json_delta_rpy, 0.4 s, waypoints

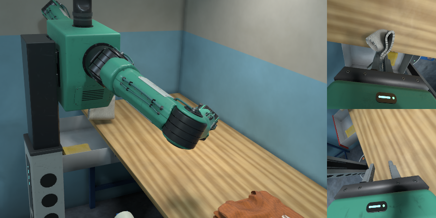R 397 -254 1007, -1 64 -77, 94 -26 -22, 42. L 283 455 951, 0 0 -100, -1 -100 0, 10. Base. Camera -349 -1418 1696, 45 81 -37, 89 -46 6

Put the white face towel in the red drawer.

{"right": {"position": {"x": -0.1, "y": -0.1, "z": 0.1}, "rotation": {"roll": 0.1, "pitch": 0.0, "yaw": 0.0}}, "left": {"position": {"x": -116.8, "y": 104.8, "z": -13.4}, "rotation": {"roll": 2.3, "pitch": 0.0, "yaw": 0.0}, "grip": 0.05}}
